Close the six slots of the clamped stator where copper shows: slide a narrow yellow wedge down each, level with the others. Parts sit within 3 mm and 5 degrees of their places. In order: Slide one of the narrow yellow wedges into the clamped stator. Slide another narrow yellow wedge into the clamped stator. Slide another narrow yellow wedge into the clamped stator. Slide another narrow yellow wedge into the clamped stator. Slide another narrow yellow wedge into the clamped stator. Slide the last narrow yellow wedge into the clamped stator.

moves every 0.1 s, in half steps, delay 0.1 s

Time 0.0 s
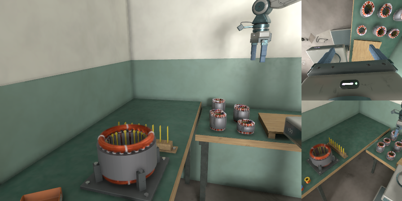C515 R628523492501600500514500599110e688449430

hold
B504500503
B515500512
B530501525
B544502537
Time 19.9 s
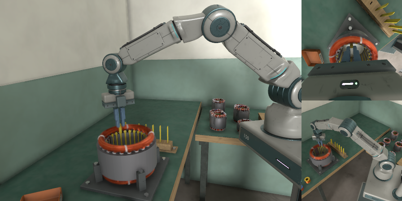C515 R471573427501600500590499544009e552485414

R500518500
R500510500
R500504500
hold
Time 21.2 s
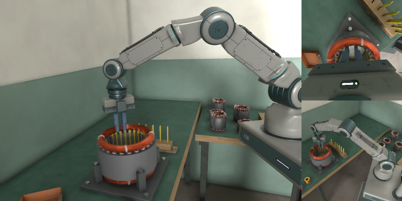C515 R471576427501600500590499544016e551487414

R507466514500488500500
R513472529500480500508
R521486546500474500500
R527498561500470500500
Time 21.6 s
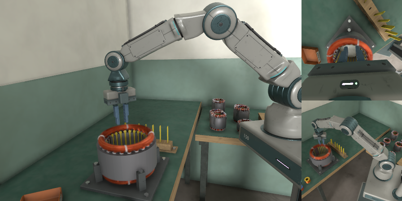C515 R472570431501600500585499553024e554483416

R529500568500466500500
R530500570500464500500
R532500568500464500500
R532500571500466500500
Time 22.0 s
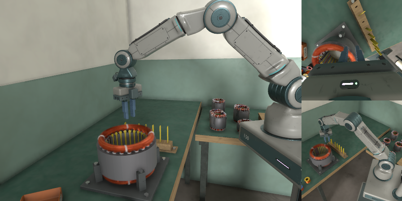C515 R479570446501600500569499573024e557479424

R530500570502466501500
R530512564502464501500
R523534553500464500500
R516554537500468500500
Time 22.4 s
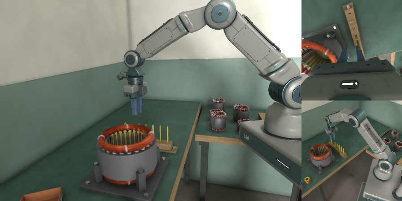C515 R484571459500600500550500586024e560475432

R509566520500472500500
R505560509500480500500
R500546503
R500528500
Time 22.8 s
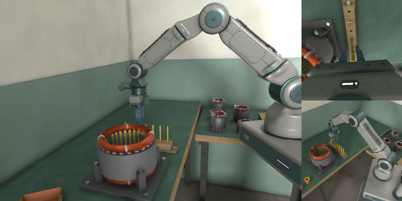C515 R487584464500600500531500595024e557479437

R501514498
R500504500
hold
hold
hold
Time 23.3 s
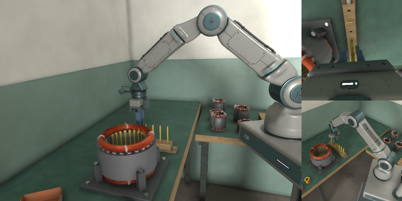C515 R487587464500600500531500595024e556481437

hold
hold
R500500500500500500476
hold
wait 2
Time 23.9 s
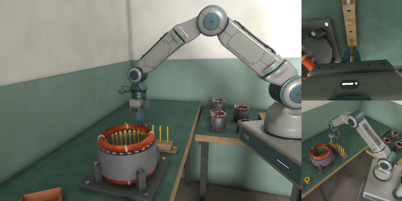C515 R487587464500600500531500595009e556480437

R500492500
R500480500
R500456500
R500430500
R498408496
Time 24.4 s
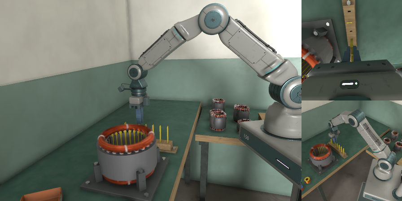C515 R487583464500600500531500595009e557479437

R495398488
R489400475
R480406462
R470420446
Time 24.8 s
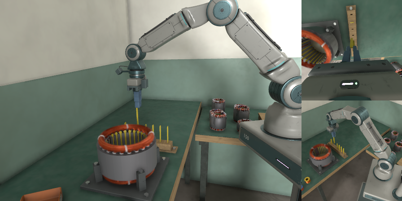C515 R486562461499600500531500595009e564472435

R461436428
R456456416
R452474411
R451488409
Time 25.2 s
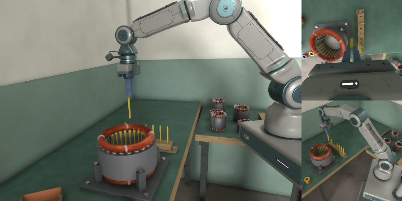C515 R478548447500600500531500595009e563473429

R450496406
R452504411498500499500
R456514419
R466522438
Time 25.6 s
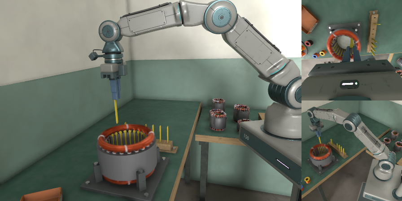C515 R469546430500600500531500595009e555481422

R480524462
R491520482
R497512495
R500506500
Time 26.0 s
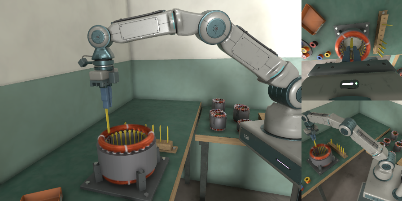C515 R463550418501600500531500595009e550487418

hold
hold
hold
hold
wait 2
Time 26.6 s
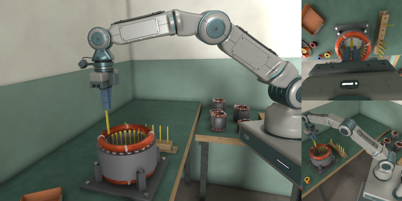C515 R462552418500600500531500595009e550487418

hold
R500504500
R502508501
R502516501
R500520500
R500522500
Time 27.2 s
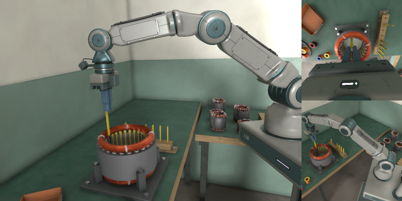C515 R463553418500600500531500595009e550487418

R500524500
R502530501502500501500
R500538500
R500544500e496508489
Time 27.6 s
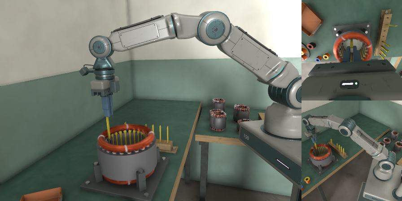C515 R463559418500600500531500595009e550488418

R500550500
R501552498
R500550500
R500540500
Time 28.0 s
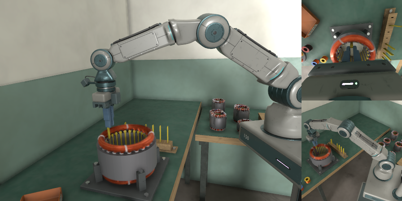C515 R463569418500600501531499595009e548490416

R500532500
R502520501
R500510500
R500502500
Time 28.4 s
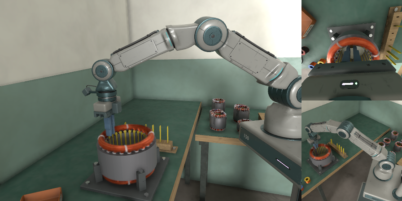C515 R463577418500600500531500595009e547492416

hold
hold
R500500500500500500510
R500500500500500500507
hold
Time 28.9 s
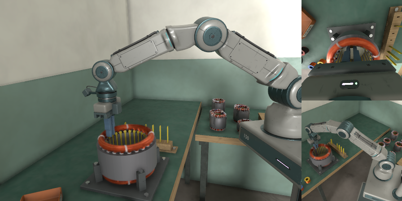C515 R463577418500600500531500595017e547493416

hold
R502492501
R503480503
R515470520
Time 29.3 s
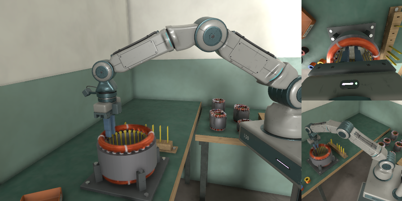C515 R463577418500600500531500595016e547492416

R532466545
R549474567500500500508
R560486578
R563496584
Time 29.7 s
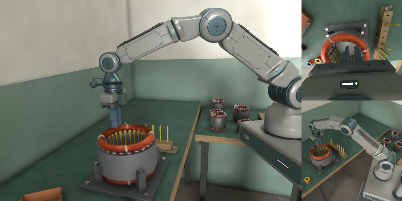C515 R469570427500600500531500595024e552484420

R563498584
R561502583
R560508581
R556518576500500500500
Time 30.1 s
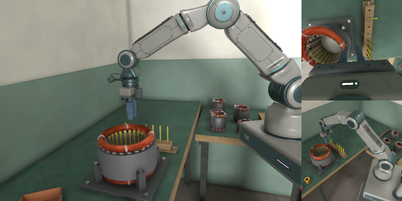C515 R482570444500600500531500595024e560475427

R550530568
R540546555
R527558536
R516558518
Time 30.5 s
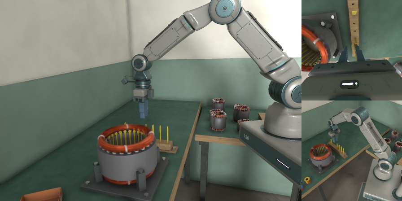C515 R492575458499600500531500595024e564472434

R506546508
R500530503
R500516500
hold
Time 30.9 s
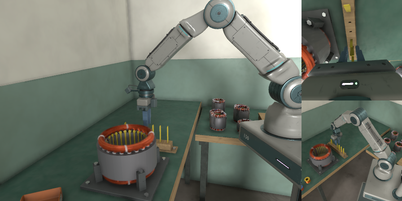C515 R495586462500600500531500595024e560475436

hold
R500500500
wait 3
R498500499
R498500499500500500476
R498500499
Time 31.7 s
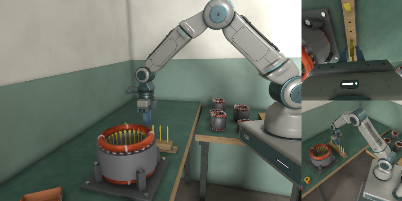C515 R495587462500600500531500595024e560475436

hold
hold
R500498500
R500484500
R500466500
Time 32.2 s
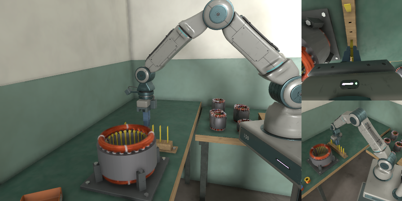C515 R495587461500600500531500595009e560475436

R500438500500498500500
R498412496
R493396489500494500500
R487394481500490497500
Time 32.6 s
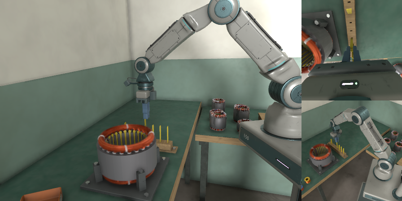C515 R494575461499600500530500595009e565471435

R476402467500488497500
R466412451500488500500
R454430433500488500500
R446450421500488500500
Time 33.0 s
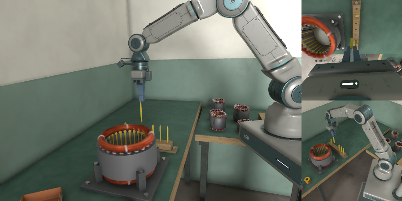C515 R491556456500600500523500597009e570467432

R438474415500488500500
R437488411500488500500
R436496408499490502500
R437502411499490502500
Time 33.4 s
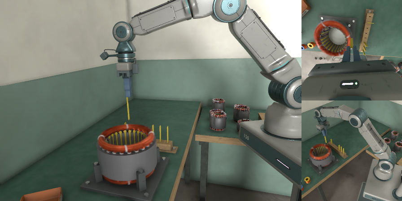C515 R477546436501600501513499599009e563472426

R441508414500490500500
R446514424500490500500
R461522447
R480524471
